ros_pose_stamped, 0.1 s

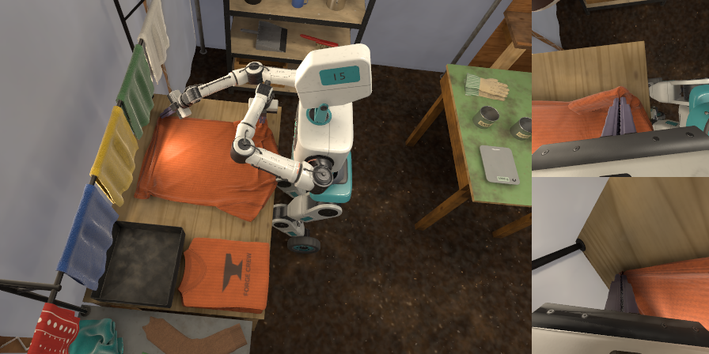R 792 -181 825, 69 0 -72, -55 64 -53, 2. L 293 -162 897, 0 -16 -99, -100 -4 1, 3. Base. Camera 264 866 2304, -1 -46 -89, -99 -9 6
right_pose: {position: {x: 0.7923, y: -0.1812, z: 0.8246}, orientation: {x: -0.392, y: 0.841, z: -0.159, w: 0.337}}
right_gripper: {position: 0.0022}
left_pose: {position: {x: 0.2934, y: -0.1617, z: 0.8973}, orientation: {x: 0.719, y: -0.691, z: 0.057, w: 0.059}}
left_gripper: {position: 0.0028}
base: {forward: 0.0000, left: 0.0000, turn_left: 0.000}

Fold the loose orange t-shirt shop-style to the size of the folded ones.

right_pose: {position: {x: 0.7925, y: -0.1812, z: 0.8245}, orientation: {x: -0.392, y: 0.841, z: -0.160, w: 0.337}}
right_gripper: {position: 0.0007}
left_pose: {position: {x: 0.2902, y: -0.1849, z: 0.8981}, orientation: {x: 0.713, y: -0.685, z: 0.105, w: 0.107}}
left_gripper: {position: 0.0000}
